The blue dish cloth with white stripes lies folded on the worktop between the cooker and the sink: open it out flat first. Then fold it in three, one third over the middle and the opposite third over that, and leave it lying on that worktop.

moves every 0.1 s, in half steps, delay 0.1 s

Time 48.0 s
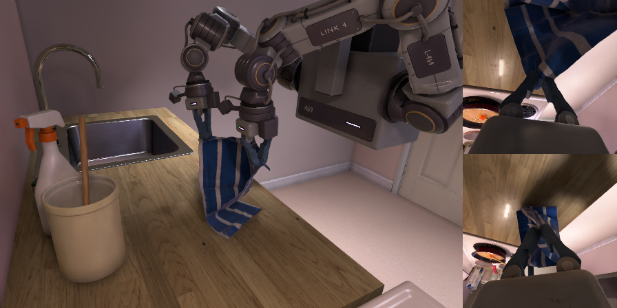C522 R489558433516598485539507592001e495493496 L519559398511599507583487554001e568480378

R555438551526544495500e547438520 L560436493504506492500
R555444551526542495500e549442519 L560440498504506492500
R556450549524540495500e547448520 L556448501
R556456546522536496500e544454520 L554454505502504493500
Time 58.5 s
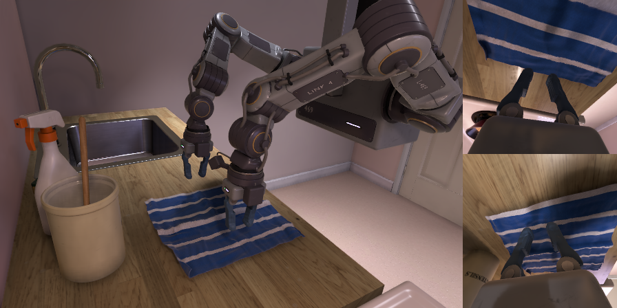C522 R482589434495600497587506548022e493501482 L510589383494600497587506548022e557498370

R623516563504500492500 L620516568504500492500
R621522563504500492500 L619520567504500492500e517498483
R611522557 L609522564
R600522551504500495500e494510502 L597522555504500495500
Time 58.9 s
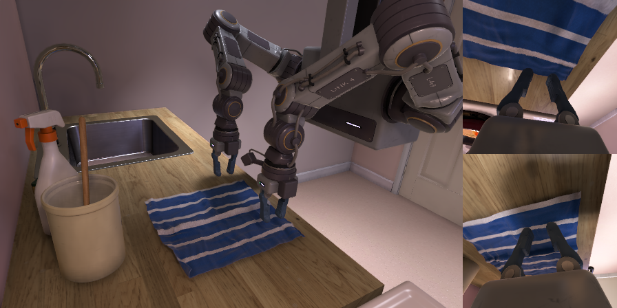C522 R502592445498600499587503548022e492499489 L531592395498600499588503548022e562495366

R577518540 L576518543
R556514529502500496500 L555514531502500496500
R532508516 L531508519
R516504508
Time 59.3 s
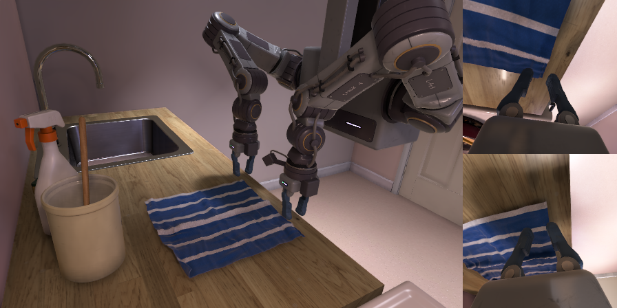C522 R513594450499600500588501548022e492501488 L541594400499600500588501548022e561496366

hold
hold
hold
hold
R500512500 L500514500
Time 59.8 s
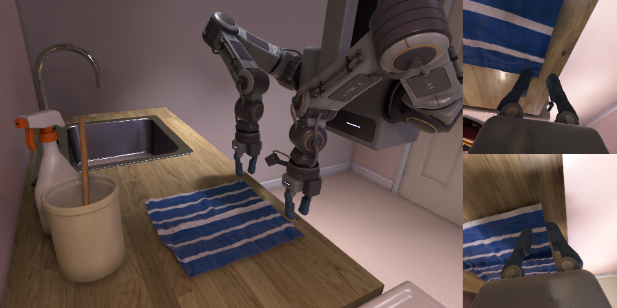C522 R513594450500600500587500548022e492501488 L541594401500600500588500548022e561496366

R501526502 L499526498
R503540500 L497540500
R504548502 L496546498
R501544502 L499544498
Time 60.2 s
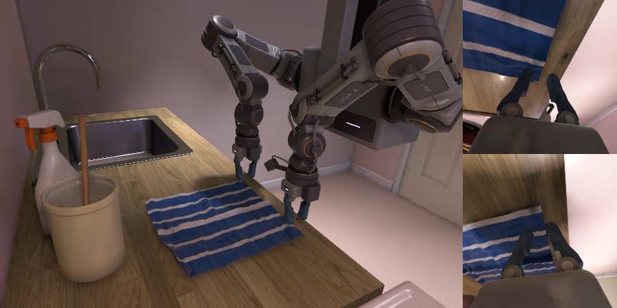C522 R514598450500600500588500548022e491503487 L541598401500600500588500548022e559498367

R501538502 L499538498
R500528500 L499528498
R500520500 L500522500
R500512500
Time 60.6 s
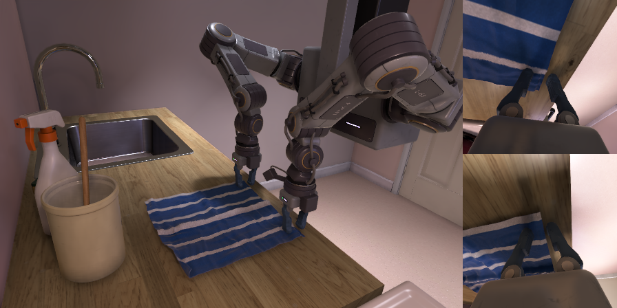C522 R514604451500600500588500548022e490508484 L541605401500600500588500548022e556504367

hold
R500506500500500500479 L500508500500500500478
hold
hold
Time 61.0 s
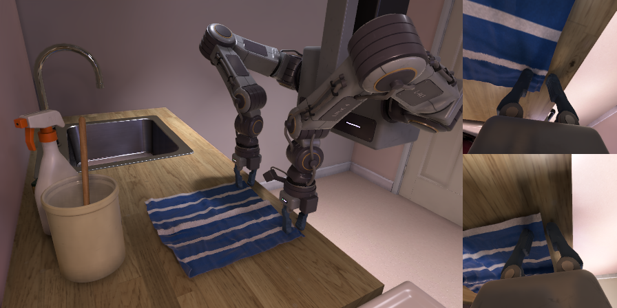C522 R514605450499600499588501548019e490508484 L540605400499600499588501548019e556504367

hold
hold
L505504504
hold
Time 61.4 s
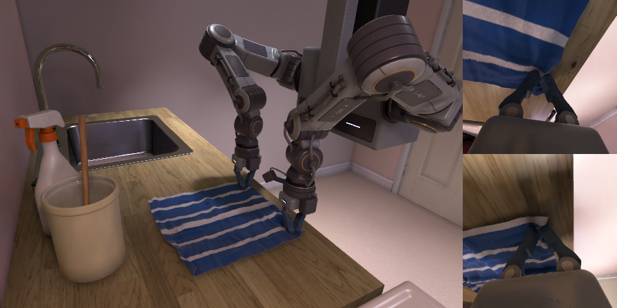C522 R514605450500600500588501548002e490509483 L540605400499600499588501548002e555504367

hold
hold
hold
R496486498502500496500 L496486498502500496500
R488468494504500495500 L488468494504500495500
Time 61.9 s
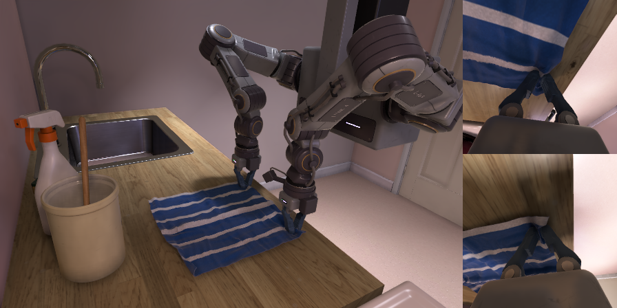C522 R514605450500600500588500548002e490509484 L541605400500600500588500548002e555504367

R475446486504500492500 L475446486506500491500
R460432480506500488500 L462432478506500488500
R446428470508500484500 L446428470508500484500
R430432462511500482500 L430432462510500480500
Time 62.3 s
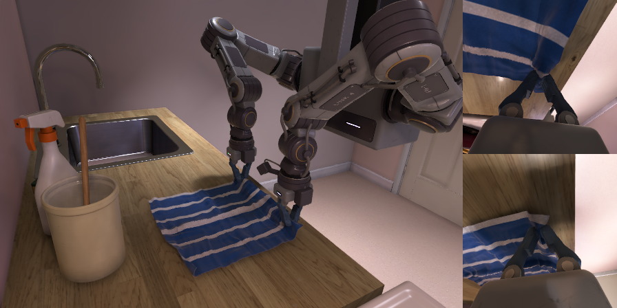C522 R509596448506600503587494548002e491503488 L536596398505600503588494548002e560498366

R417442454513500478500 L417442454513500478500e493492515
R405456448514502475500 L405456448514500475500e470510527
R400480445514502472500 L401480446515500474500
R400508445514500472500 L400508445515500474500
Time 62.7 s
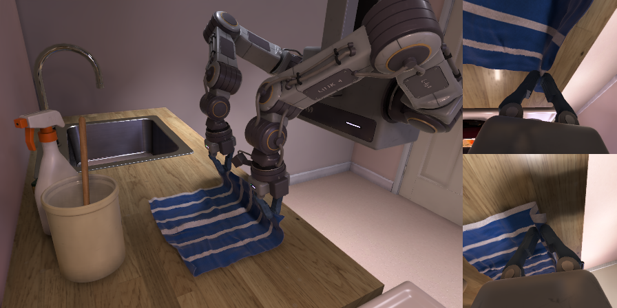C522 R495588440519598511586478547002e493501482 L522588390519598510586479547002e557498370

R409532450514500475500 L408532449514500475500
R421548456511500477500 L421548456513500478500
R442556465509500481500 L441556471511500482500
R462558476507498485500 L460560482508500487500
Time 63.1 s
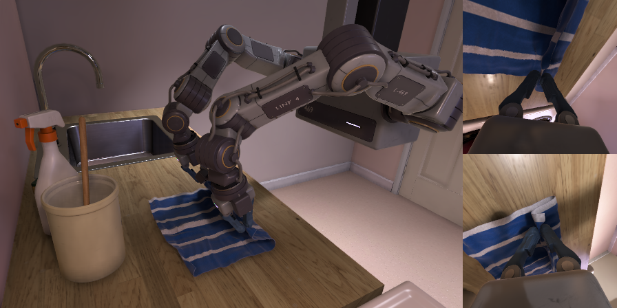C522 R481594433533593517582463544002e498513465 L509594383532593518581463545002e545511381

R479554485506498491500 L477556489505502489500
R488546491505498494500 L486548495502502493500
R495532496 L493532498
L497518500500500497500
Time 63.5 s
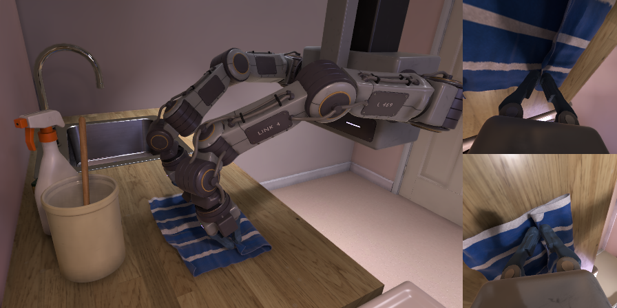C522 R479601431537591520579458544002e500522459 L506601381536591520580458544002e541521385

hold
R500504500
L500502500500500500500
hold
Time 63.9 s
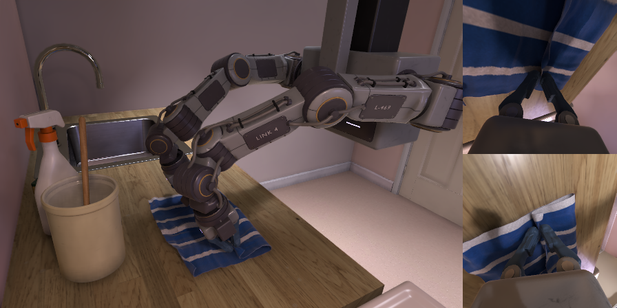C522 R479602431537591521579458544002e501525458 L505602381537591520579458544002e541523386

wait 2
R500500500500500500510 L502500499500500500510
R500500500500500500509 L502500499500500500509
hold
L500500500
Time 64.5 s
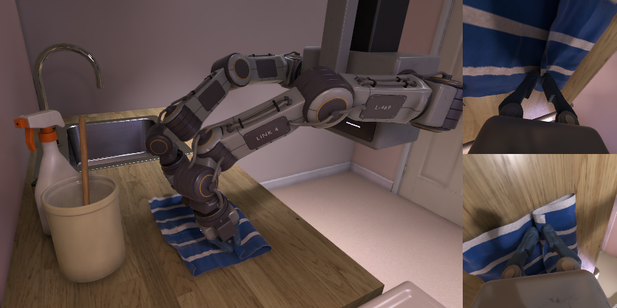C522 R479602431537591521579458544008e501525458 L506602381537591520580458544006e541523386

hold
hold
R497498500500500500504 L497498500500500500504
R493492498 L493492498
R487480492498500504508 L487480492498500504508
